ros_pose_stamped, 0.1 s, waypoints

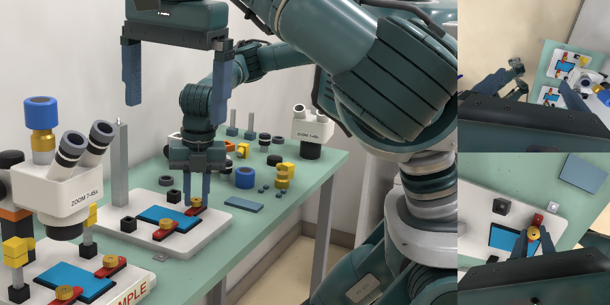R 380 -52 32, 0 0 -100, -97 -23 0, 24. L 329 366 351, 1 -1 -100, 94 -35 1, 110. Base. Camera 175 1018 541, 12 -93 -35, -99 -15 4
right_pose: {position: {x: 0.3797, y: -0.0517, z: 0.0321}, orientation: {x: -0.783, y: 0.622, z: 0.000, w: 0.001}}
right_gripper: {position: 0.0238}
left_pose: {position: {x: 0.3288, y: 0.3662, z: 0.3513}, orientation: {x: 0.822, y: 0.570, z: 0.001, w: 0.004}}
left_gripper: {position: 0.1100}
base: {forward: 0.0000, left: 0.0000, turn_left: 0.000}

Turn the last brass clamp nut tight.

right_pose: {position: {x: 0.3800, y: -0.0523, z: 0.0327}, orientation: {x: -0.786, y: 0.618, z: 0.001, w: 0.001}}
right_gripper: {position: 0.0338}
left_pose: {position: {x: 0.3290, y: 0.3661, z: 0.3512}, orientation: {x: 0.823, y: 0.568, z: 0.002, w: 0.003}}
base: {forward: -0.0003, left: -0.0001, turn_left: 0.000}
